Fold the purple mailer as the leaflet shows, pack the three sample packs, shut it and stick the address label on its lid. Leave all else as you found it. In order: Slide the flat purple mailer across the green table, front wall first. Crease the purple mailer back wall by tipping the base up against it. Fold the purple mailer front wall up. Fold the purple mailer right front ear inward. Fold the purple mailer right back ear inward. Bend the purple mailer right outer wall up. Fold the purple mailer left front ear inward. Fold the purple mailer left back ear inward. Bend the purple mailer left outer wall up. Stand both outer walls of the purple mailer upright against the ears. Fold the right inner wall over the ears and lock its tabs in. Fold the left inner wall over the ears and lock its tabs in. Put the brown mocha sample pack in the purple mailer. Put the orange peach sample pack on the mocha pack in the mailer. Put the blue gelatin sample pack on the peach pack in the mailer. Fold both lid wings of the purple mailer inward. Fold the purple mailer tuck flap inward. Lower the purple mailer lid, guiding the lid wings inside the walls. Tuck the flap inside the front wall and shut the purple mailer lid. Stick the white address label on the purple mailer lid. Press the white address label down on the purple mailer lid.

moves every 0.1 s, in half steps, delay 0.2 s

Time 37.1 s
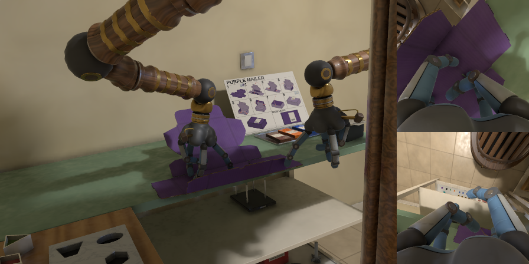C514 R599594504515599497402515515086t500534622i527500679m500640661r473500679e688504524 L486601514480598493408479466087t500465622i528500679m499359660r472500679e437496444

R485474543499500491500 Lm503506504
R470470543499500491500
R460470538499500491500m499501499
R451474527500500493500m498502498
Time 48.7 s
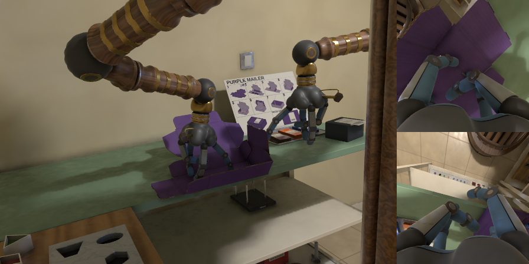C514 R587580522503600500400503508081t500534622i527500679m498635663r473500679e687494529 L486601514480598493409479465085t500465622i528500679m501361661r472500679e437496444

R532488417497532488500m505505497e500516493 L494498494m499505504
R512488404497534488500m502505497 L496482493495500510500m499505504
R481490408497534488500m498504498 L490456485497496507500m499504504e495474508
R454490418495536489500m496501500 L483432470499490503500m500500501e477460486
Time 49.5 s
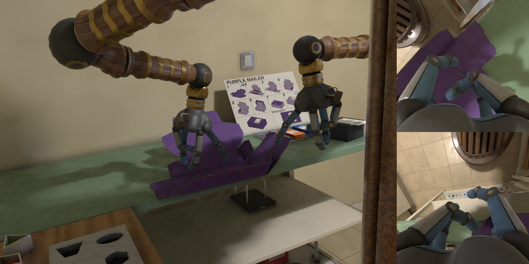C514 R586575493515598490417518554087t500534622i527500679m501641660r473500679e678505529 L482586506479597491412477459083t500465622i528500679m499363663r472500679e432489439

R399506477495536496500e394498523 L472462397501480497500
R399512491497536499500e407506510 L480474391499480498500
R400520507497536499500e424524496 L485490388499480498500
R404528517496536500500e434530490 L488504389499478498500
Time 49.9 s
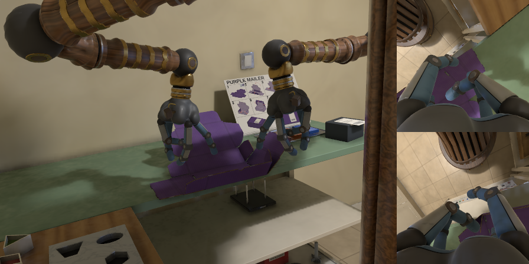C514 R563576486516597483435523572086t500534622i527500679m500640660r473500679e651506536 L474575486483598490418480447085t500465622i528500679m500360661r472500679e421483419

R414542522497532502500 L490520392499478498500
R428556520499528503500 L489536398501478497500
R445570518502524503500 L489554409502476496500
R459574514502518503500 L491564427502476496500
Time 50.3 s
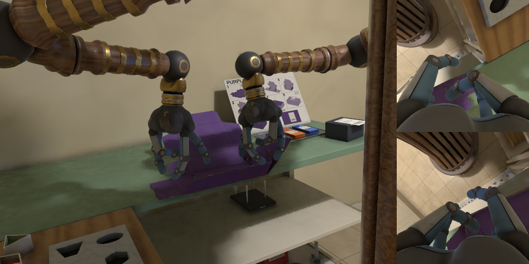C514 R545581488513596477453527584087t500534622i527500679m500640660r473500679e635512534 L472577465485598488425481436086t500465622i528500679m500360661r472500679e417483396

R479560511502510503500e490522485 L489560464501484497500
R497540507 L486546500500492500500
R503530505e507518488 L488530515
R505526504e506528484 L493518512500498500500
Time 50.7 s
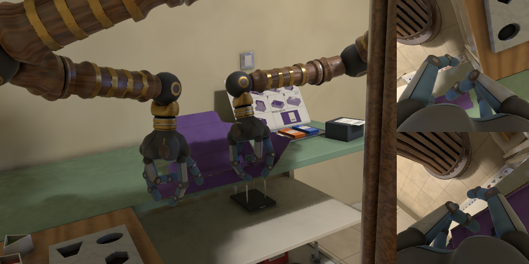C514 R535596491510596475465527590086t500534622i527500679m500640660r473500679e629519530 L469590450490599488436484425085t500465622i528500679m500360661r472500679e418490377

R506520501 L496508505
R504520500
hold
hold
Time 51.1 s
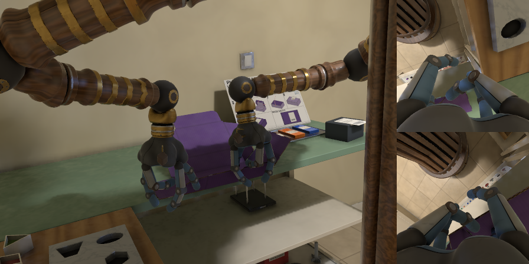C514 R535600491508598479465522591086t500534621i527500679m500640660r473500679e631523528 L466595452490599488438484423085t500465622i528500679m500360661r472500679e419493378

Rt500501503m501500500
Rt500502503
Rt500501504m502501500
Rm502501499
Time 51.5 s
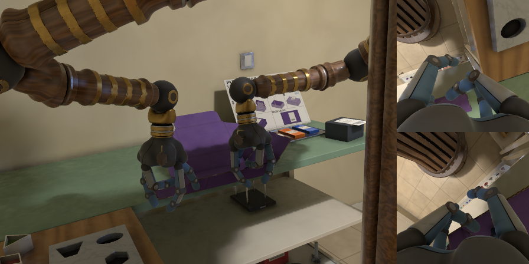C514 R535601491507598481465520591086t500534622i527500679m500640661r473500679e631523528 L466595452490599488438484423085t500465622i528500679m500360661r472500679e419493378

Rt500498501m501502499
Rt500497500
Rt500498498 L501498502
Rt500500497m500499501
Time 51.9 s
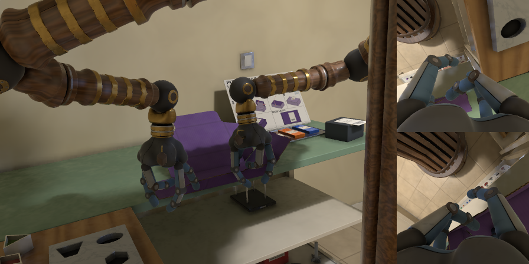C514 R535601491507598481465520592086t500535625i527500679m501641660r473500679e631523528 L466595452490599488438484423085t500465622i528500679m500360661r472500679e419493378

Rm499498502
Rm499497502
Rm498495503 L498502501
Rm499494504 L491506508500502500500
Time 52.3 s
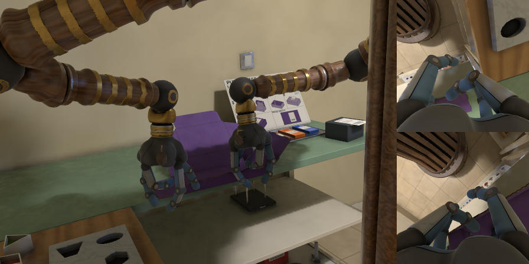C514 R535601491507598481465521591088t500534622i527500679m500642660r473500679e631523528 L466595453490599488438484423086t500465622i528500679m500360661r472500679e419493378

L482498521498502501500
L479480535496502505500
L484468546493502507500
Rm500496502 L496460553493500507500m499499499
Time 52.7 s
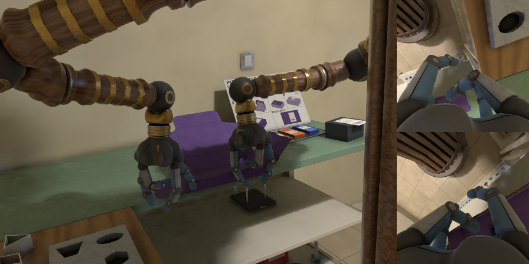C514 R535601492507598481465520591086t500534622i527500679m499640661r473500679e631523528 L463595456489599487437483424085t500465622i528500679m501360661r472500679e419493380

Rt500500502m501497502 L510462553494500506500m498498499
Rt500500504 L525468550494500506500m497497498e504490581
Rt500499506m501499501 L536478548m497497498
L541488545497502502500
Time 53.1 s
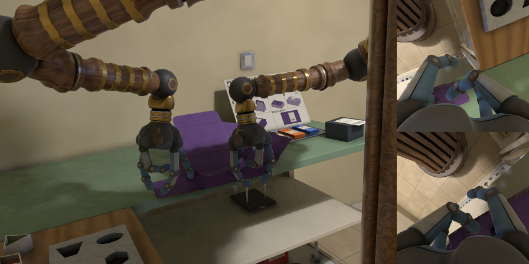C514 R535601492507598481465520591085t500535620i527500679m500639661r473500679e631523528 L463587466485597482437477426085t500465622i528500679m500360661r472500679e418490394

Rt500498508m501500501 L544500538498506501500m500498499
Rt500499506 L543512534501510502500m502500500
L537518524500510500500m505501500
L527516516500508500500m506503501
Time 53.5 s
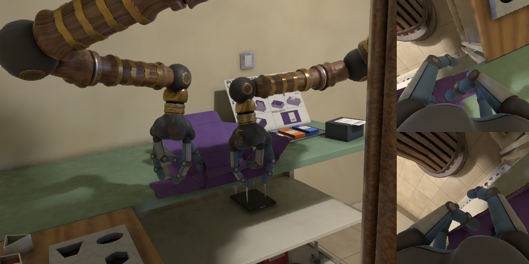C514 R535601491507598481465521591088t500534627i527500679m500641660r473500679e631523528 L471585476483597481435474428086t500465622i528500679m498359661r472500679e421491409

L511508510500506500500m506504502
Rt500501490m499498501 L489498505m503502501
Rm499496502 L463494498500504500500m499499500
Rt500500494 L439498490500506500500m494496498e483474466
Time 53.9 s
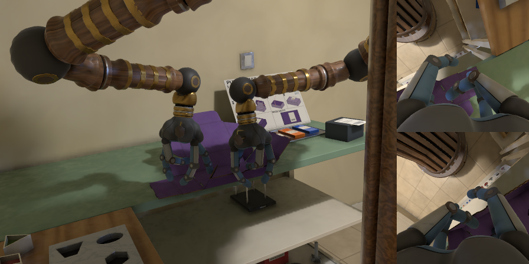C514 R535601491507598481465520591088t500534629i527500679m500641660r473500679e631523528 L475588479482597481432474432083t500465622i528500679m504363662r472500679e423493416

Rm498494503 L424504485502512499500m491494496e481468455
Rt500500502 L417506489503518498500m496497498
Rm499496502 L413502506504522495500m501500500
Rm500499501 L411498528506524494500
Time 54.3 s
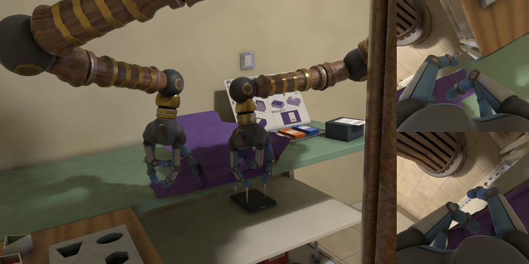C514 R534601492507598481465520591085t500534621i527500679m500639661r473500679e631523528 L461589478481597483427475437087t500465622i528500679m497359660r472500679e420488408

Rm501500500 L413496549507524493500
Rm501501499 L420502564506524491500
Rm501501499 L428510577505522492500m501501500e504496533
L440516584504520495500e510504553
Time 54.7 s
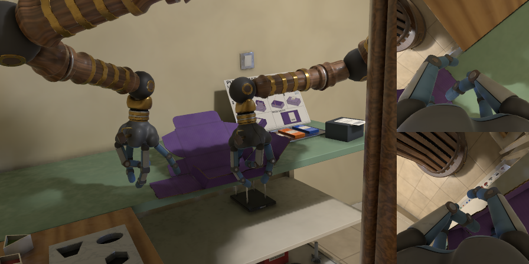C514 R535601492507598481465520591086t500535622i527500679m500640661r473500679e631523528 L441589485484598490415481450087t500465622i528500679m499359660r472500679e417483401

Rm500502499 L447518588505520497500e515512560
L451520591505520497500e519520564
L458522594503518498500e527522575
Rm500499500 L464524596503516498500e533524585
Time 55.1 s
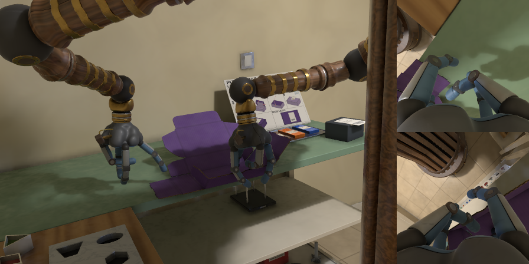C514 R535601492507598481465520591086t500535622i527500679m500641660r473500679e631523528 L429592501488599494409487462084t500465622i528500679m500361661r472500679e419484410

Rm500498501 L478522595503514501500e539524587
Rm500497502 L497520588503510501500e542524585
Rm499497502 L517516575503506501500e541520576
L534510557
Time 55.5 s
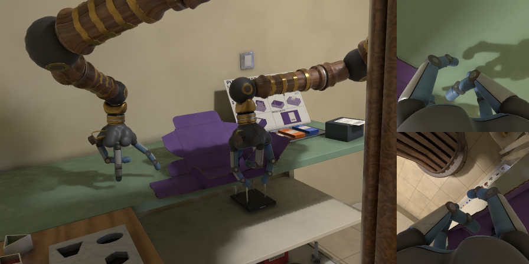C514 R535601492507598481465520591086t500534622i527500679m500640660r473500679e631523528 L420598524490599496404490474084t500465622i528500679m500362661r472500679e426488427

Rm499498501 L544504531
L545500507
L535494485501498502500
Rm500499501 L523486462501494502500
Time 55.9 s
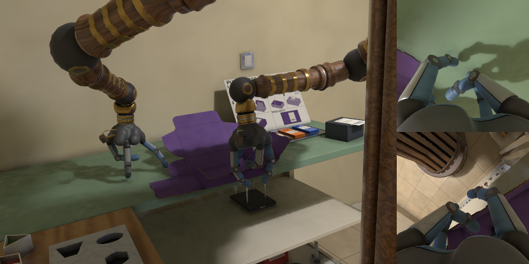C514 R535601492507598481465520591086t500535622i527500679m500640661r473500679e631523528 L426600535490599497404490476084t500465622i528500679m500362661r472500679e432491439

L519474448500490500500e475484461
Rm500499500 L525466443499488498500m500498499e474478460
Rm501499501 L541462445500484500500m501496498e477480465
L559462448498478501500m501495497e485484476
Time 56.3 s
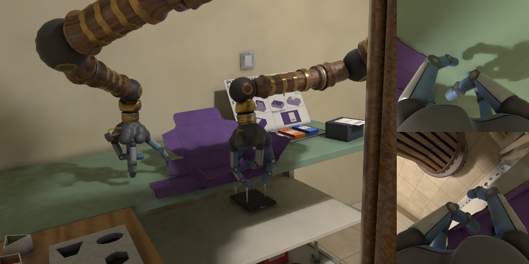C514 R535601491507598481465520591087t500534622i527500679m500641660r473500679e631523528 L432597526489599497405489470084t500465622i528500679m499362661r472500679e428489432

Rm501499501 L573466455495474503500m502495497
Rm501498501 L582474464494472506500m502498498
Rm501497502 L585488474494472506500m503501500
Rm501496502 L586500483494474506500m504501500
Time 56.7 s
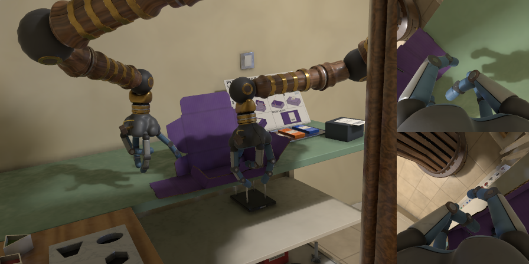C514 R535601491507598481465521591087t500535622i527500679m500641660r473500679e631523528 L444589515487599494412486454086t500465622i528500679m499359661r472500679e424484425

Rm501496502 L577508491493480504500m504500499e524518544
L559510495493486504500m504496497e521512541
Rm503497502 L535506499495492503500m501493495
L515502497m498491494
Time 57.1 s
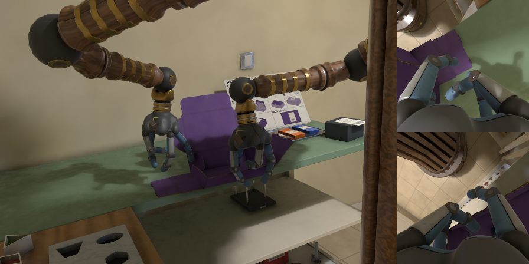C514 R535601492507598481466520592086t500534622i527500679m499640661r473500679e631523528 L460589512484598489423481439078t500465622i528500679m502367665r472500679e426487430

Rm503498501 Lm495492495
Rm503498501 Lm493493495
Rm503499501 Lm493495496
Rm502499501 Lm496499499
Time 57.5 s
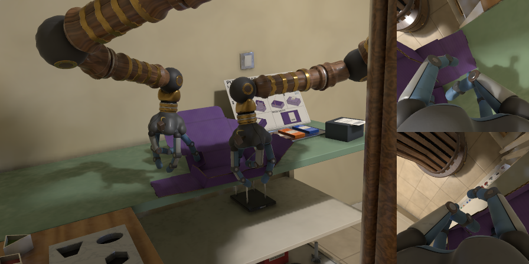C514 R535601492507598481466520592086t500535622i527500679m500640660r473500679e631523528 L463590511484598487425479437086t500465622i528500679m500359660r472500679e428487433

Lm501502501
Rm502497502 Lm507505503
Rm502496502 L496498500500502500500m511505503
Rm501495503 L485498503502508499500m511505502
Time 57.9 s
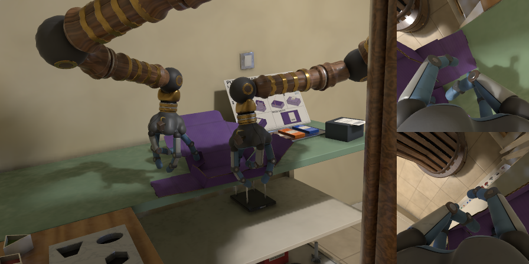C514 R535601492507598481466520592087t500535622i527500679m500641660r473500679e631523528 L463590511484598487425479438087t500465622i528500679m496359660r472500679e428487433

Rm501495503 L469496503502514496500m508502500
L450496504502520496500m500498499
L435502502504520495500m492495497
L429514496502514496500m492495497e487494473
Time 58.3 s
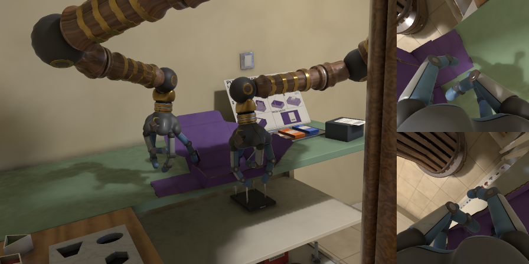C514 R535601492507598481466520592086t500534622i527500679m500640660r473500679e631523528 L458590512485598489420481443080t500465622i528500679m509365663r472500679e427487431

L434514476501504502500m495497498
L451506450497496507500
Rm503497502 L464498428497490509500
L473496417495488510500m500498499
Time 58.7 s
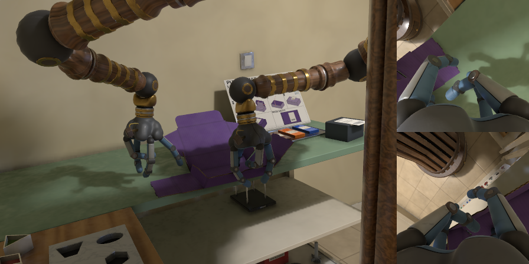C514 R535601492507598481466520592085t500535622i527500679m500640661r473500679e631523528 L443592509485598491415483450084t500465622i528500679m500362661r472500679e424485424

Rm503498502 L484504434495490508500
Rm503498502 L495518470e500504496
Rm503497502 L501528494
Rm503495504 L501530502498500501500
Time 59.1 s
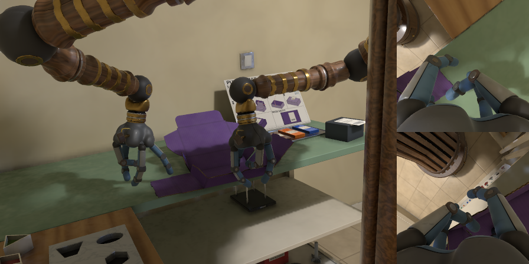C514 R535601492507598481466520592087t500534622i527500679m500641660r473500679e631523528 L437593494480597487420477444086t500465622i528500679m500359660r472500679e420484413

Rm503493504 L503530501
Rm502493504 L504530500
Rm502493504 L502524499m500501500
L501522497m499501501
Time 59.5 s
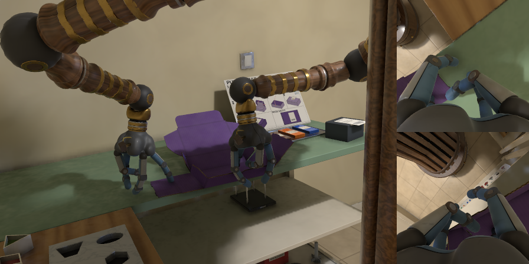C514 R535601492507598481466520592086t500535622i527500679m501640660r473500679e631523528 L437600495480597486420476444087t500465622i528500679m500359660r472500679e421487414

R509510496m501495503 L508520497m499502501
R521510499488494496500m501496503 L518516495494498509500m498502501
R534508502488492496500m500496503 L533514493492496510500m498502501
R548508507488492496500m497496503 L546512490490494511500m500499500
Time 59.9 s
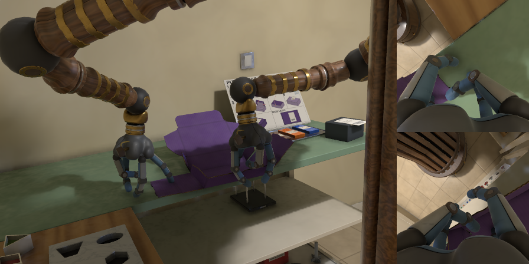C514 R535601492507598481465520592086t500534622i527500679m501640660r473500679e632523528 L438602495484598490420482443085t500465622i528500679m500361661r472500679e421489411

R555508512490494495500m494494504 L556512488489494512500m503496498
R558508513488494493500m491493504 L560512490489496512500m508495497e516508551
R558508513488494493500m490493505 L561510487490496511500m510496497
R557510511488496493500m492493504 L558510487489498509500m510497498
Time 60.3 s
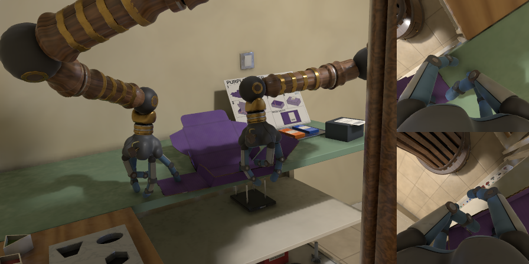C514 R544601494507598481460520589087t500535622i527500679m501641660r473500679e639522528 L446602493485598489423482439086t500465622i528500679m496359660r472500679e421492411

R551510510490496492500m496493504e532492501 L553510487489498509500m510500499
R541508509m502492505 L543510489m509502501
R529508505488498493500m507493505 L530510491489502509500m506505503
R517510501488500493500m510495503 Lm502506504
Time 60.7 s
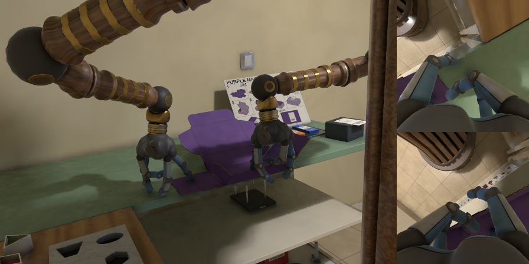C514 R553601496508598482456520588086t500535622i527500679m495640660r473500679e649520528 L456602492485598489426481435089t500465622i528500679m502357659r472500679e423494413

Rm510496503 Lm499506504
Rm508496502 Lm497506503
Rm503497503 L507512496m497505503
Rm498497503 L505506497m498503502
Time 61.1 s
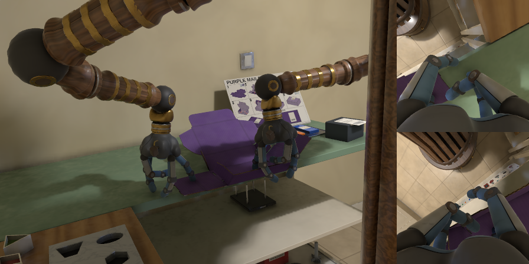C514 R557601497509598482457520588086t500534622i527500679m504640660r473500679e652520528 L459602491486598489427482434085t500465622i528500679m501361661r472500679e423494413

Rm493496503 L502496496m500500501
Rm489494504 L500480493491500508500m503498499
Rm489493504 L502466484496496505500m506498499
Rm490493504 L504464466503488501500
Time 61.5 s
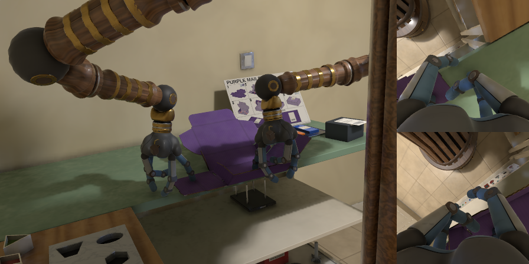C514 R556601497509598481456520588087t500535622i527500679m502641660r473500679e652520528 L459601491485598487426480435085t500465622i528500679m497361661r472500679e423494414

L509478444510478494500m501499499e483500425
Rm496494504 L515492426516472488500m498500500e486512393
Rm500495504 L517502415517470486500
Rm504495504 L519512414517470486500
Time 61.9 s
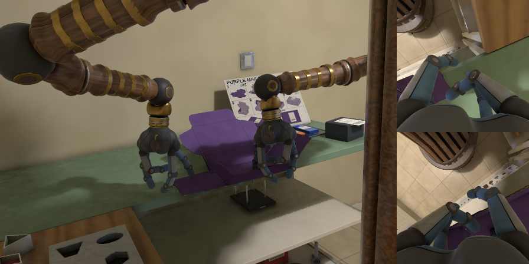C514 R556601497508598482454520587086t500534622i527500679m496640661r473500679e652520529 L460595482489599491434486426086t500465622i528500679m502360660r472500679e420492405

Rm507495504 L521520418517470486500
Rm508494504 L526530426517468486500
L530540436519468488500
Rm504493505 L536548446518468491500
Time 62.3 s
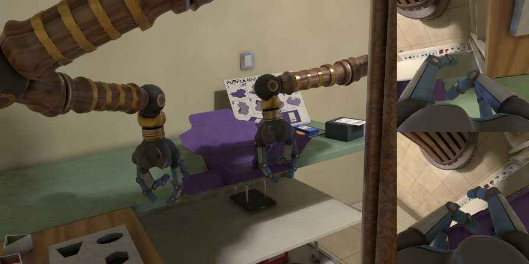C514 R556601497509598481456521587087t500535622i527500679m501641660r473500679e652520529 L464598464500600504453503412086t500465622i528500679m500360660r472500679e421498375

Rm499493505 L539554454519468493500
Rm496492505 L541560464520468494500e565556413
Rm492492505 L540568474521470496500e548536441
Rm491492505 L538578490522472498500e543538460
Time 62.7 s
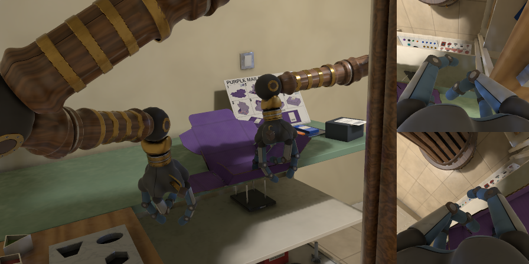C514 R557601497509598481457520588086t500534622i527500679m504640660r473500679e652520528 L471608455504599517473517405086t500465622i528500679m500360660r472500679e433510349

Rm491493504 L539584508522474498500e566566462
Rm492494504 L531568523518480498500e567572478
Rm495495504 L517538534510490501500
Rm499495504 L507512536503496501500
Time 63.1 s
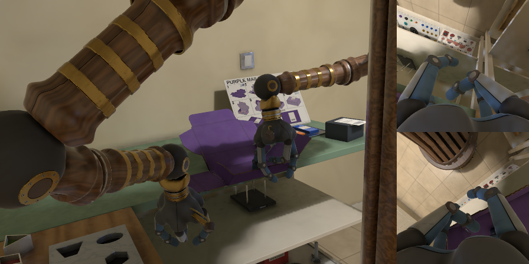C514 R556601497509598482455520587085t500535622i527500679m497639661r473500679e652520529 L480627454501594535497535406086t500465622i528500679m500360660r472500679e445521338

Rm502494505 L502492537
Rm505493505 L500476526500502500500
Rm506492505 L500460514500506500500
Rm506492505 L495446508498512501500m499500500
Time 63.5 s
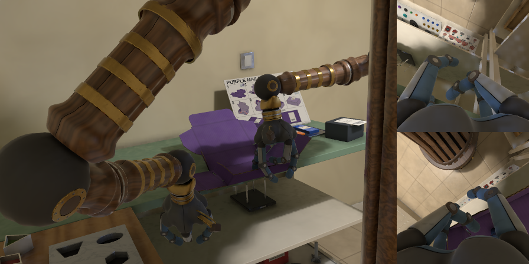C514 R556601497509598482455520587087t500535622i527500679m499641660r473500679e652520529 L481628462500593537500537407086t500465622i528500679m500360661r472500679e450529341

Rm504492505 L488430508497520502500
Rm501493505 L485424510496528500500m498499499
Rm497493505 L487426513496532500500m499499499
Rm494494505 L491430520497534499500
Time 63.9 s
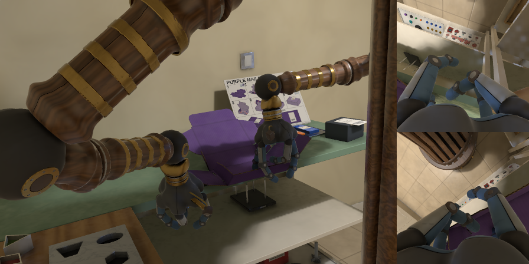C514 R556601497509598482457520588085t500534622i527500679m503640661r473500679e652520529 L479616463503593535489536407083t500465622i528500679m500362662r472500679e442522345

Rm493495504 L497436525499536498500m501499499
Rm493495504 L503448534502538499500m503498499
L506464539505538497500m504498498
Rm496493505 L508478542508538495500m504497498
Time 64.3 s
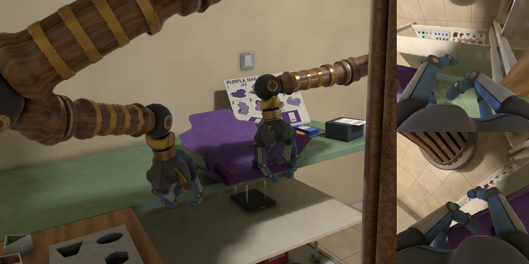C514 R556601497509598482456520587087t500535622i527500679m499641660r473500679e652520529 L477602468512594532465534413083t500465622i528500679m499363663r472500679e428504355

Rm499492506 L513484546510536494500
Rm501491506 L517488549510536494500m501497498
Rm504491506 L521494551509538492500m498497498e484476567
Rm505491506 L522498553509538492500m496498498e487480572
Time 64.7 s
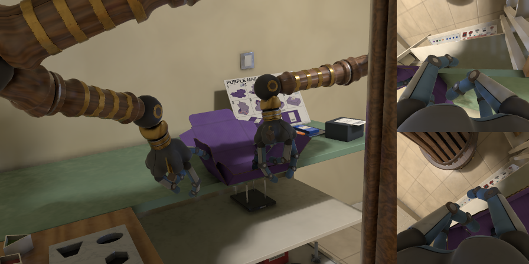C514 R556601497509598482455520587087t500534622i527500679m498641660r473500679e652520529 L480597478525592532444540428084t500465622i528500679m503362662r472500679e420493368

Rm504491506 L525498553509536492500m495498499e492486576
Rm503492505 L523500547507532493500m496500499
Rm500492505 L517500534504524495500
Rm498493505 L512500519502514499500m502501500
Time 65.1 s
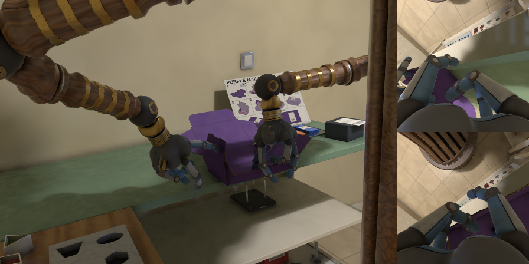C514 R556601497509598482456520588085t500535622i527500679m502640661r473500679e652520529 L485597489538588528429548448085t500465622i528500679m498361661r472500679e417488383

Rm496494504 L507498507m505499499
Rm494496504 L504498500500500500500m508497498
Rm494496503 Lm509495497
hold
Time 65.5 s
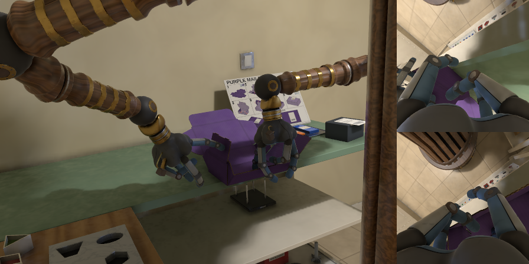C514 R556601497509598482456520588085t500534622i527500679m500640661r473500679e652520529 L487597493542587526426550455083t500465622i528500679m500362662r472500679e418488390

Rm497494504 L503500501m501495497
Rm499493505 Li508500499m502498498r492500499
Rm501493505 Li514500503m500501500r486500503
Rm503492505 Li518500505m499504502r482500505
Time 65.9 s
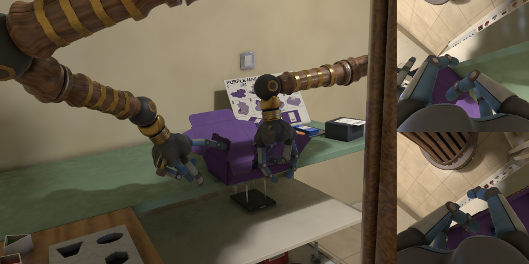C514 R556601497509598482455520587087t500535622i527500679m498641660r473500679e652520529 L487597493543587526426550455089t500465622i528500679m506357659r472500679e418489390

Rm504492506 Li518500504m496505503r482500504
Li519500504m494505503r481500504
Rm502493505 Li519500503m494502502r481500503
Rm500492505 Li519500502m496499500r481500502
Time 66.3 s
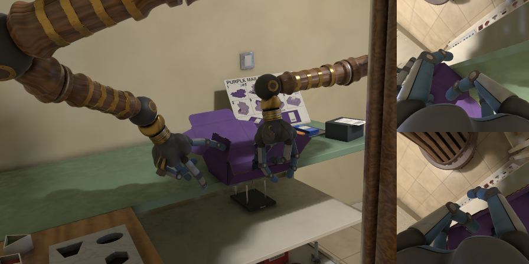C514 R556601497509598482456520587086t500535622i527500679m501640660r473500679e652520529 L487597493543587526426550455084t500465622i548500683m504362662r452500683e418489390

Rm498492506 Li519500500m501495497r481500500
Rm497492506 Li519500499m505493495r481500499
Rm496493505 Li519500498m509494495r481500498
Rm496492505 Lt500501499i519500497m510496496r481500497
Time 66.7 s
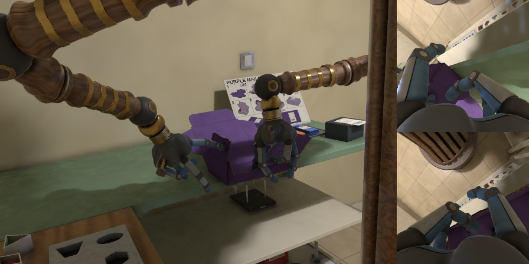C514 R556601497509598482456520588086t500534622i527500679m501640660r473500679e652520529 L487597493543587526426550455084t500465622i572500686m501361662r428500686e418489390

Rm496492505 Lt500501498i519500496m508499498r481500496
Lt500500499i519500495m502501500r481500495
Rm498493505 L503498501501502497500t500500501i519500495m495502502r481500495
Rm499494505 L498498501503504493500i519500493m489502502r481500493
